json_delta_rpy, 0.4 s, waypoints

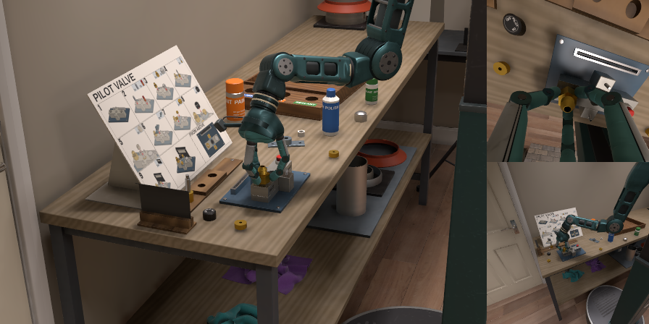R 334 310 916, 0 -1 -100, -26 -97 1, 27, tips 0 -23 152, 19 11 152, -19 11 152. Base. Camera -198 1774 1636, 34 -85 -40, -94 -35 -3

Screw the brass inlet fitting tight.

{"arm": {"position": {"x": 0.1, "y": 0.2, "z": 0.9}, "rotation": {"roll": 0.7, "pitch": -0.2, "yaw": -16.0}, "grip": 0.08, "thumb": {"thumb_x": 0.0, "thumb_y": 9.1, "thumb_z": -3.0}, "index": {"index_x": -11.0, "index_y": -7.0, "index_z": -5.0}, "middle": {"middle_x": 11.0, "middle_y": -7.0, "middle_z": -5.0}}, "base": {"forward": 0.1, "left": 0.0, "turn_left": 0.0}}
